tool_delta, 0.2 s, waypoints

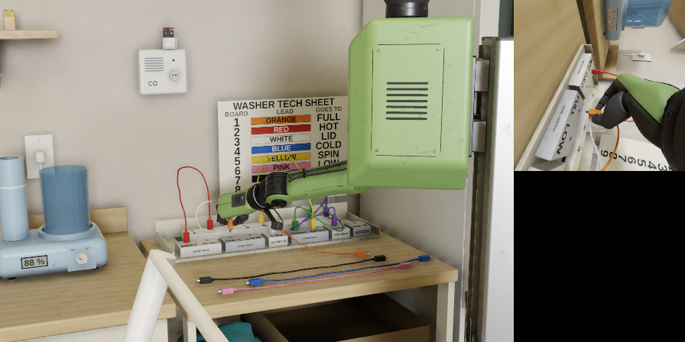R -75 463 1737, -10 57 81, -99 -7 -8, 2, tips 16 34 124, 16 59 125, 6 44 67, -10 42 59. Base. Camera 542, 0 19 98, 100 1 0

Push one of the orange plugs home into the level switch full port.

R508499506499500499498t501504499i501495499m500500500r500500500 B500500500
